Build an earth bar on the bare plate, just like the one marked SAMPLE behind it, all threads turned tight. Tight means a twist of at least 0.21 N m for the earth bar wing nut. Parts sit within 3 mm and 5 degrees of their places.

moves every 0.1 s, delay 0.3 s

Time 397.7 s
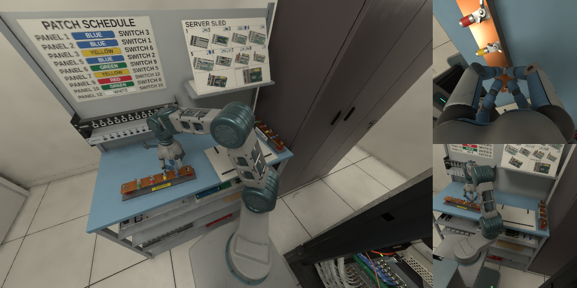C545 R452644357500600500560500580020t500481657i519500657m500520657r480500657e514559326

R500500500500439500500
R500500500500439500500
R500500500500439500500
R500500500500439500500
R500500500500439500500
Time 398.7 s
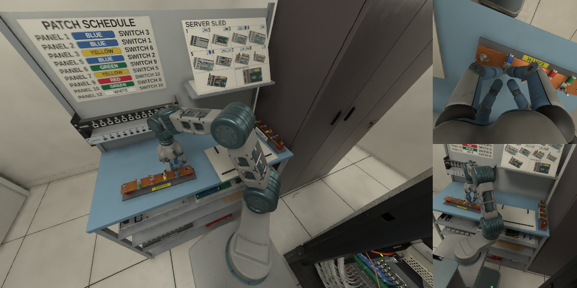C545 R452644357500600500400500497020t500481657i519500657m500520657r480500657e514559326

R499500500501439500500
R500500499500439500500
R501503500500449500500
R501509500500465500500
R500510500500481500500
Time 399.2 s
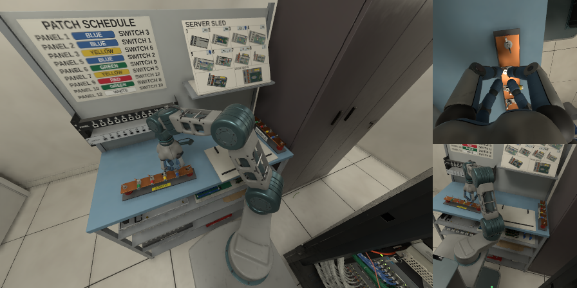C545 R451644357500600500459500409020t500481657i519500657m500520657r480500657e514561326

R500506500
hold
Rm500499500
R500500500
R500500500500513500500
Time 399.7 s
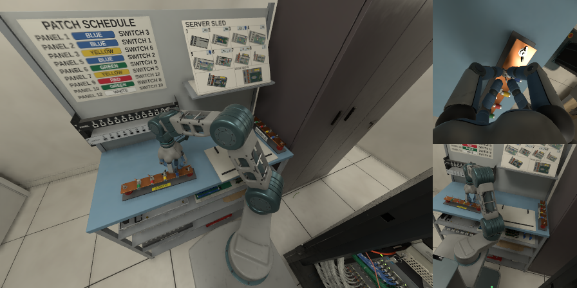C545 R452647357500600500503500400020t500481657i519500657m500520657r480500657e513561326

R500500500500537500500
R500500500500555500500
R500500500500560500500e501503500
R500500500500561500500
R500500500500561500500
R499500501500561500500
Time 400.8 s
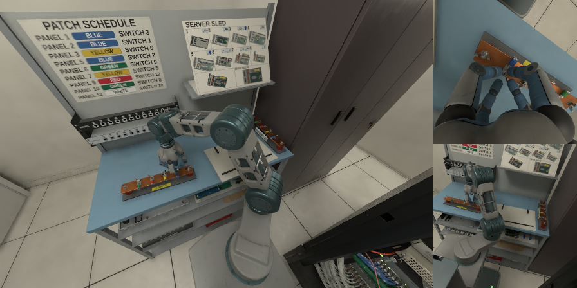C545 R451647357500600500400500498021t500480658i519500657m500520658r480500657e513561326

R500500500500561500500e501502500
R501501500500561500500t500501499m500499499
R501501500500561500500
R500501500500561500500
R500500500500561500500
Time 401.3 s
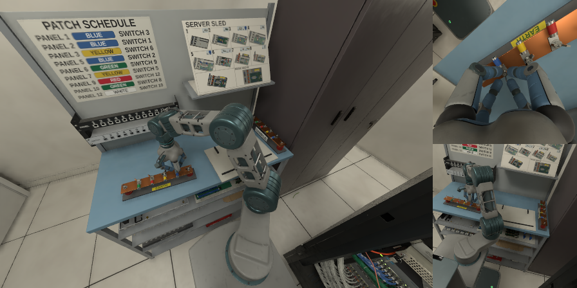C545 R452647357500600500455500589020t500480658i519500657m500519658r480500657e513560326

R500500500500561500500
R500500500500561500500
R500500500500561500500e501501500
R500500501500561500500t500501500
R500500501500561500500
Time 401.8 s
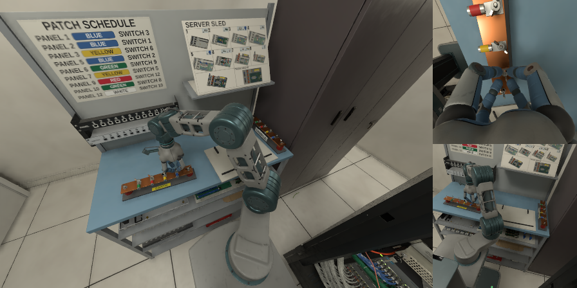C545 R452647357500600500569500572020t500480657i519500657m500519657r480500657e513560326

R499497500500538500500
R500491500500498500500m500501500
R501489500500464500500
R500494500500447500500
R499499500500441500500t500499500
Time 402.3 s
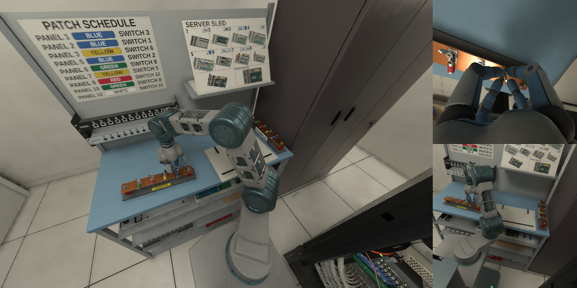C545 R452646357500600499600500493019t500481657i519500657m500519657r480500657e513559326

R500500500500439500500e502505500
R500500500500439500500
R501500500500439500500
R499500500500439500500
R500500500500439500500
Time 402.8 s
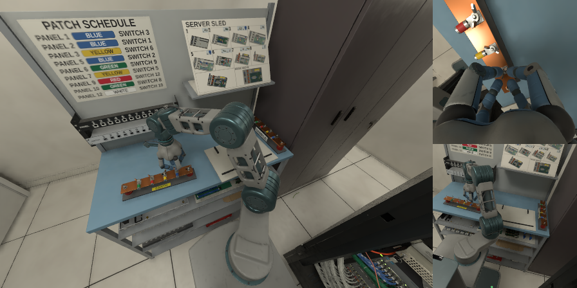C545 R452644357500600500569500573020t500481657i520500657m500520657r480500657e514560326

R501500500500439500500
R500500500499439500500
R500500500499439500500
R500500500500439500500
R500500500500439500500
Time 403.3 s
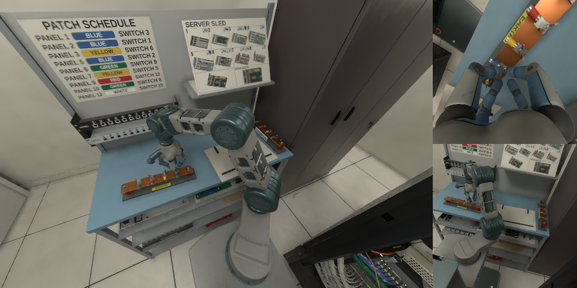C545 R452644357500600500464500593021t500480657i520500657m500520657r480500657e514560326

R500500500500439500500
R500500500500440500500e501503500
R500500500500440500500
R500500500500439500500
R500500500500439500500
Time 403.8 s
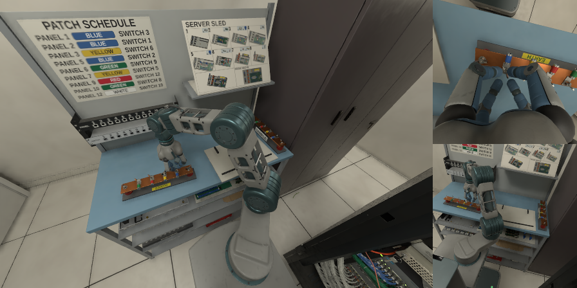C545 R452644357500600500400500497021t500480657i520500657m500520657r480500657e514560326

R500500500500439500500
R500500500500439500500
R500503500500448501500
R500509500500465501500
R501510500501495500500e501505499
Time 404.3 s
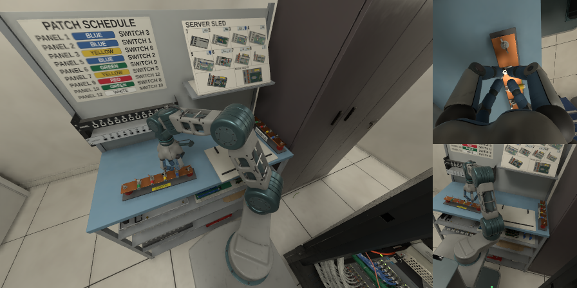C545 R452644357500600499449500414021t500480657i520500657m500520657r480500657e514560326

R500506500501531500500
R500501499500553500500
R500501500500560500500
R500501500500561500500r501500500
R500500500500561500500
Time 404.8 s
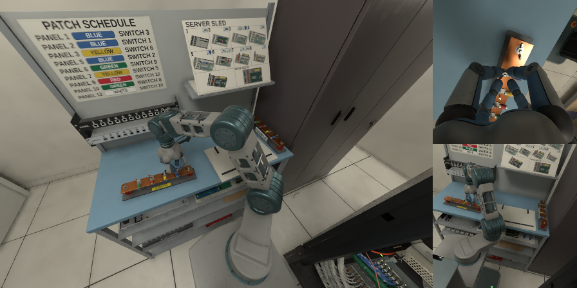C545 R452647357500600500479500402021t500480657i520500657m500520657r480500657e514561326

R500501501499561500500i499500500
R500501501499561500500
R500500500500561500500r501500500e501503500
R500500500500561500500
R500501500500561500500
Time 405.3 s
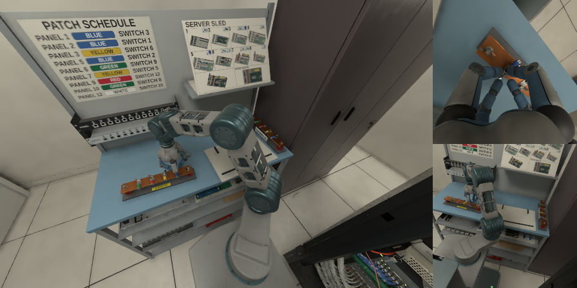C545 R452647357500600500403500476021t500480657i520500658m500520657r480500657e513561326

R500501501500561500500
R500500500500561500500i498500499
R500500500500561500500
R500501501500561500500i497500499
R500501501500561500500
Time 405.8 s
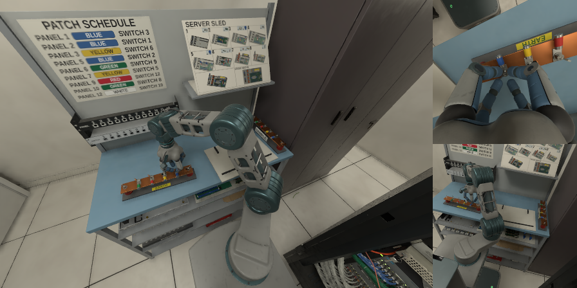C545 R452647357500600500436500577021t500480657i520500658m500520657r480500658e513561326

R500500501500561500500r502500500e502502500
R500500501500561500500
R501500500500561500500
R500501500500561500500
R500500500500561500500
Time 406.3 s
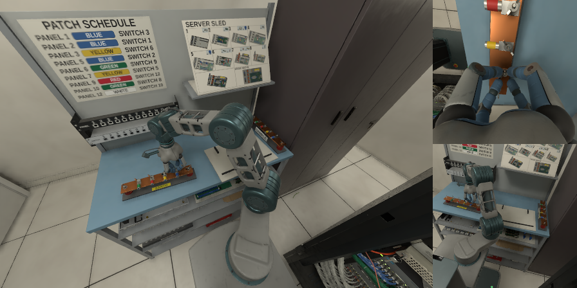C545 R452647357500600500541500591021t500480657i519500657m500520657r480500658e513560326

R500500500500561500500
R500497500500538500500r502500499
R500491500500498500500i499500500
R500489500500478500500
R500494500500484500500i501500500r500500499
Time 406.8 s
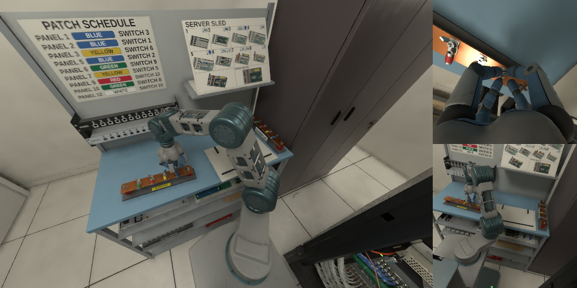C545 R452647357500600500600500495021t500480657i519500657m500520657r480500658e513559326

Rr499500500
hold
hold
R500500499500475500500t500505500i496500500m500496500r504500500
R499500499500451500500
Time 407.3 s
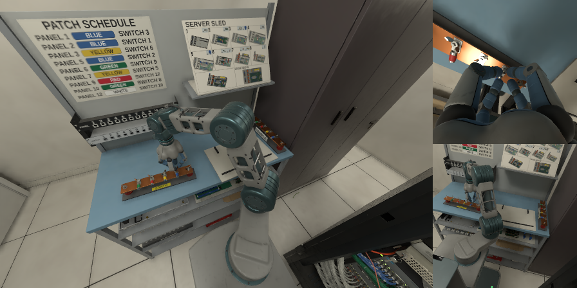C545 R452644357500600500599500513021t500480657i519500657m500520657r482500657e513559326

R499500499500441500500i496500500m500496500r505500500e501504500
R500500500500440500500t500505500i496500500m500495500r505500500
R501500500500440500500t500505500i496500500m500495500r505500500
R500500500500440500500t500505500i496500500r505500500
R500500500500439500500t500505500i495500500m500495500r505500500
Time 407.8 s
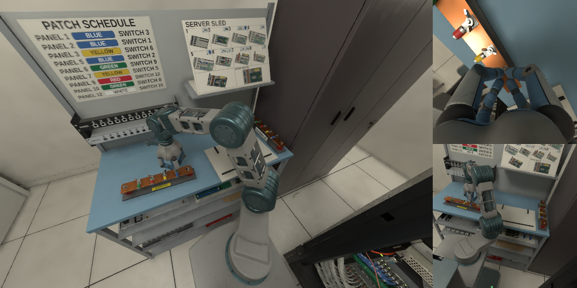C545 R452644357500600500569500572012t500485657i515500657m500516657r485500657e514560326

R501500501500439500500t500506500i495500500m500495500r506500500
R500500500500440500500i494500499m500494499r506500499
R500500500500440500500t500504498i495500499m500495499r504500498
R500500500500440500500t500508496i492500496m500492496r509500495e500505501
R500500500500440500500i491500496m500492496r510500495
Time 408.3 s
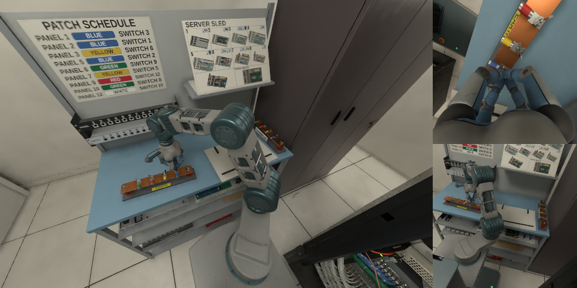C545 R452644357500600500476500597004t500489659i512500658m500512658r489500659e514560326

R501500500500439500500m500492496
R500500500500439500500i492500496
R500500500500440500500t500507497r509500496
R500500500500440500500r508500496
R500500500500440500500t500506497i493500496
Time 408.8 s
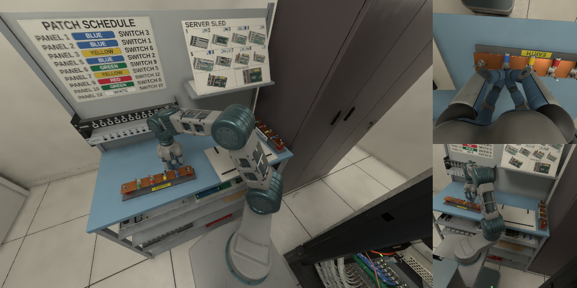C545 R452644357500600500402500522002t500490659i511500659m500511659r489500659e514561326

R500500500500440500500
R500500500500439500500
R500499500501439500500
R500500500501440500500e500502499
R500501499500444500500i493500496m500493496
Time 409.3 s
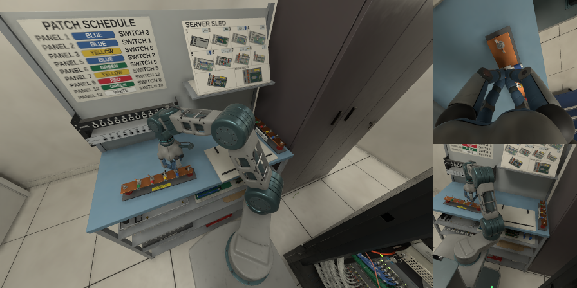C545 R452644357500600499437499423002t500490659i511500659m500511659r489500659e514560326

R500505500500464500500t500505496r507500495
R500509500i494500496
R500511500500498500500t500505497r507500496
R500509500500504500500i494500497
R500506500500524500500t500507496i491500495m500491495r510500495
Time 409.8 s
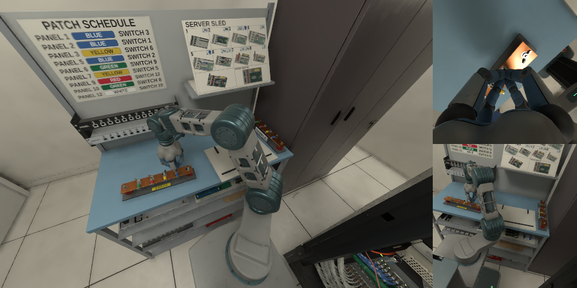C545 R452645357500600500528500404002t500490659i511500658m500511658r489500659e514561326

R500506500500545500500t500512494i483500491m500483491r518500490
R500505500500555500500t500517491i477500486m500477486r524500485e500503500
R500505500500558499500e499504500
R501505500499558499500
R500505500499558500500i478500487r524500486
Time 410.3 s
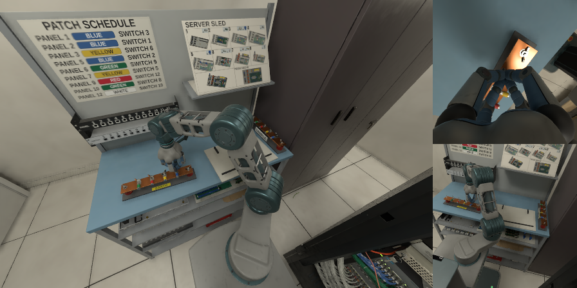C545 R451647357499600500498500400000t500491657i510500657m500510657r490500658e513561326

R501505500500558500500
R501505500500559500500t500517491
R500505500499559499500
R500505500499558499500r524500485
R500506500499558500500e501503501
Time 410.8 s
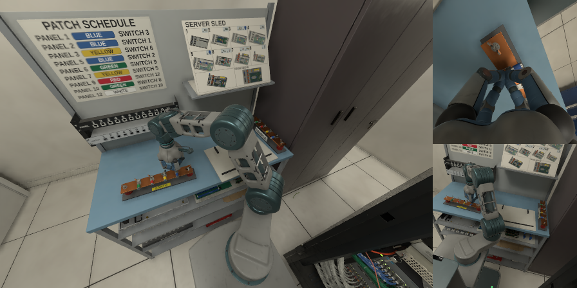C545 R451647357499600501413500451000t500492658i509500657m500509657r491500658e513561326

R500506500500558500500
R500506500500558500500
R500506500499559499500
R500506500499559500500
R500506500500555500500
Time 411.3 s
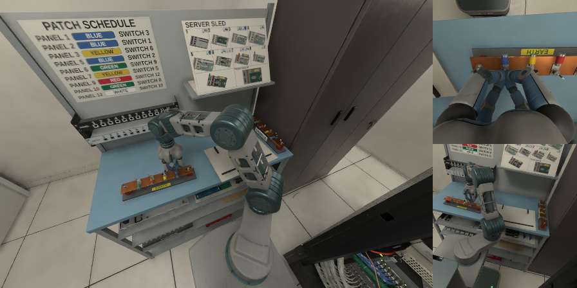C545 R451647357500600500414499552000t500492658i509500657m500509657r491500658e513561327

R500506500500535500500
R500506500500514499500
hold
hold
R500501500500500500500t500516491m500478487r523500486
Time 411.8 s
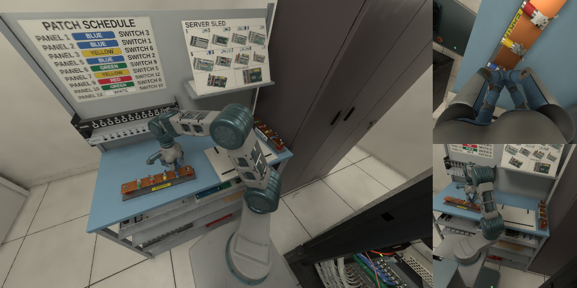C545 R451647357499600500489500599000t500491658i509500657m500510658r491500658e513560326

R500495500500498500500t500501497i495500495m500494495r507500494
R500487500t500471502i526500501m500526501r475500501
R500479500t500452501i547500500m500547500r455500500
R500477500t500454500i543500501m500543501r459500501
R499477499500499500500i532500499m500532499r467500499
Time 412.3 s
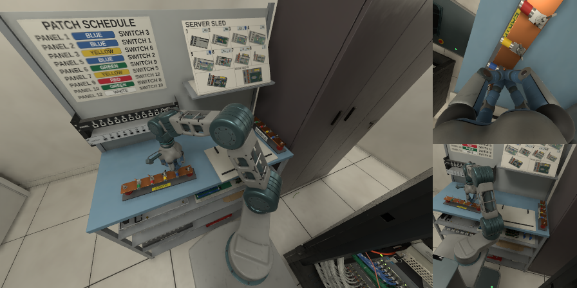C545 R452646357500600500488500599000t500491658i510500658m500509658r490500658e513560326

R497474494500491500500r483500498
R493471486500481500500t500497499i507500499
R487475477500469499500
R483482470500459499500e492500492
R481490465500454499500m500501500e491502491
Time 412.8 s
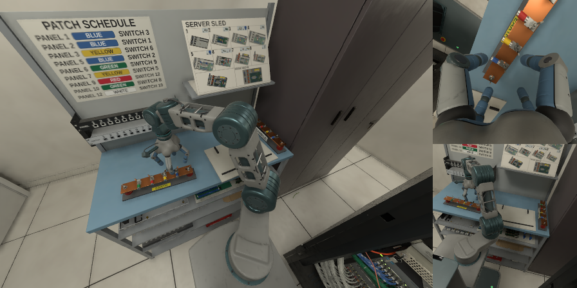C545 R451633355499600500479500598097t500441658i557500658m500557658r443500658e515557324

R482495465500454500500e490503492
R482498467499463500500e491500493
R485499472499475500500e490500495
R489500480500487500500
R494500487
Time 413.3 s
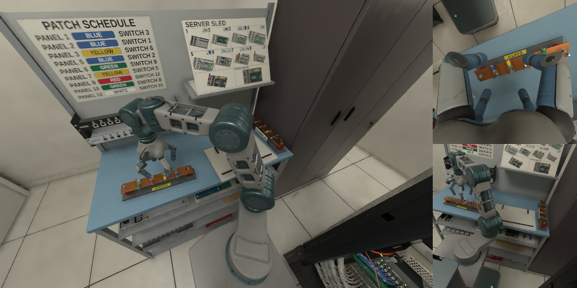C545 R443626341500600500422500562100t500440658i559500658m500559658r441500657e512557320

R497500494
hold
hold
hold
hold
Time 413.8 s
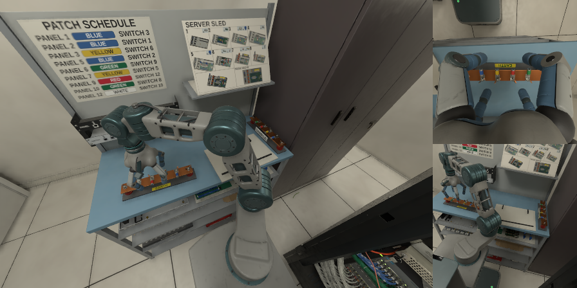C545 R438625331500600500409500542100t500440658i559500658m500559658r441500657e509557318

hold
hold
hold
hold
hold
